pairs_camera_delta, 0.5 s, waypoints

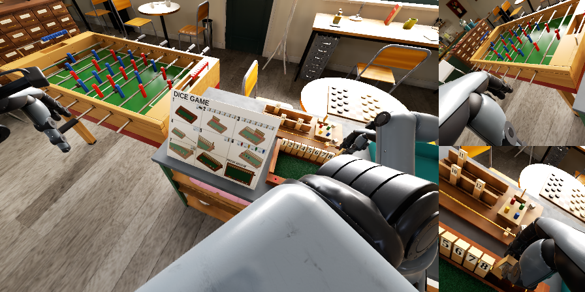R 502 19 629, -27 70 66, 36 -57 74, 9, tips 17 34 123, 25 60 125, 6 59 124, -13 42 57. L -363 -39 362, 0 59 81, 56 67 -49, 96, tips 17 13 122, 29 -106 123, 6 -107 125, -18 -107 121. Base. Head -34 54. Camera 624, 0 -59 -81

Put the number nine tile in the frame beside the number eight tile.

R: position x=-4 y=+2 z=+3 rotation rx=-3.1 ry=+3.9 rz=-6.2 grip=-9 thumb thumb_x=+2 thumb_y=+17 thumb_z=-6 index index_x=-1 index_y=-7 index_z=-2 middle middle_x=+0 middle_y=-9 middle_z=-4 ring ring_x=+0 ring_y=-1 ring_z=+1 | L: position x=+0 y=+1 z=+1 | base forward=+0 left=+0 turn_left=+0.0
